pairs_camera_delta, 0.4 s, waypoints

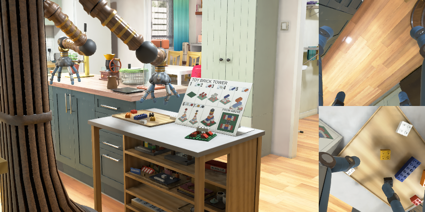R 5 -29 2301, 0 98 17, -65 -13 75, 73, tips 0 -47 179, 145 0 159, 0 46 179, -146 0 158. L -683 -182 2769, 0 98 19, 64 14 -76, 195, tips 0 110 179, 110 0 179, 0 -110 179, -110 0 179. Base. Camera 529, 0 -98 -19

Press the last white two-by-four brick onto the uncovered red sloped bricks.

R: position x=+50 y=+31 z=+74 rotation rx=+0.8 ry=+0.5 rz=-0.3 grip=+1 thumb thumb_x=+0 thumb_y=+0 thumb_z=+0 index index_x=+2 index_y=+0 index_z=-2 middle middle_x=+0 middle_y=+0 middle_z=+0 ring ring_x=+0 ring_y=+0 ring_z=+0 | L: position x=+0 y=+0 z=+0 rotation rx=+0.0 ry=+0.0 rz=-0.1 | base forward=+0 left=+0 turn_left=+0.0
